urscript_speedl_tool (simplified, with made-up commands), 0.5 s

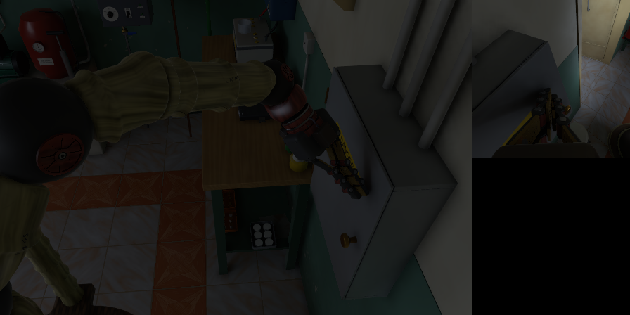R 231 582 479, 62 70 -34, -66 24 -71, 0. Camera 2007, -1 71 70, 100 2 0

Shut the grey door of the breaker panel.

speedl(in_tool([-0.001, 0.002, -0.001, 0.02, 0.00, 0.00]), a=5)
rq_move(178)
